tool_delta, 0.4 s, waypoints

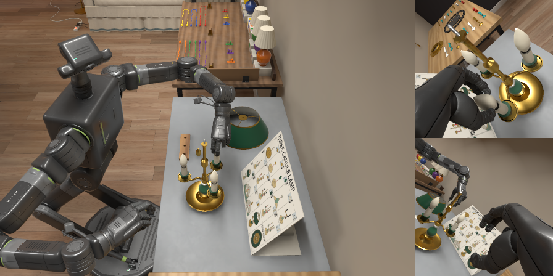R -193 857 555, 43 76 48, 51 -65 57, 49, tips 15 15 124, 24 79 125, 6 78 125, -10 40 66, -22 39 60. L 34 956 955, 0 100 0, 11 0 99, 25, tips 16 -26 124, 24 -66 126, 6 -67 126, -10 -41 58, -21 -41 52. Base. Camera 1197, 0 69 73, 100 0 0

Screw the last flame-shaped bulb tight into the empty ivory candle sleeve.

R499499500t500500500i500500500m500500500r500500500l500500500 L499499501501501552485t499496499i500502499m500503499r500500502l500501502 B500500500
